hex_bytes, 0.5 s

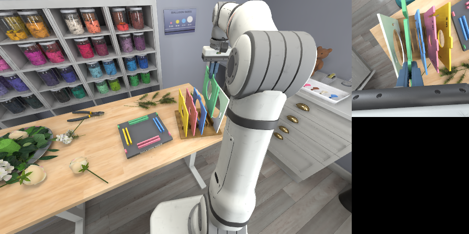R 168 279 577, 0 100 0, -100 0 -4, 5. Camera 580, 0 69 73, 100 0 0

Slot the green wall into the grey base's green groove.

7F59C845680180CAAFFEE
